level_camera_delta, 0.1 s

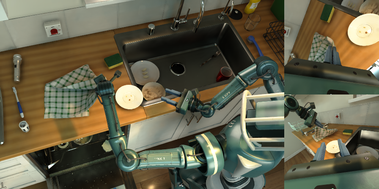R 220 1140 634, -89 17 43, 44 -1 90, 40. L -79 1165 690, -10 81 58, 57 52 -63, 2. Camera 2241, 8 87 48, 100 -9 0

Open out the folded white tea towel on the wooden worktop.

R500500500 L529496501505526507498
